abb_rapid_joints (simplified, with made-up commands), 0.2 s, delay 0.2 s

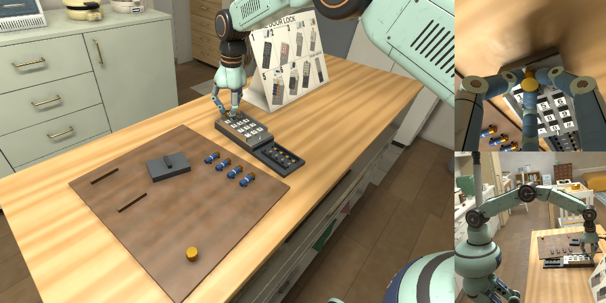R joints 14 55 55 2 61 133, 626 -161 55, 0 0 -100, -85 -53 0, 17, tips 0 -16 147, 14 8 146, -15 8 146. Torso joints 262. Base. Camera 144 362 467, 52 -57 -63, -71 -70 4
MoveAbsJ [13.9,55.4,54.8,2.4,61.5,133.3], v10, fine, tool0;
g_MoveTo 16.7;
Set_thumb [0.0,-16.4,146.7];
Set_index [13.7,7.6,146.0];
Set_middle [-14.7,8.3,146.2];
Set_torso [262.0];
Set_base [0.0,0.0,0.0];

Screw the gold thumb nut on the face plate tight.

MoveAbsJ [14.0,55.4,54.9,2.4,61.4,164.6], v10, fine, tool0;
g_MoveTo 18.6;
Set_thumb [0.0,-18.4,146.7];
Set_index [15.7,8.8,146.1];
Set_middle [-17.0,9.5,146.4];
Set_base [0.0,0.1,0.0];
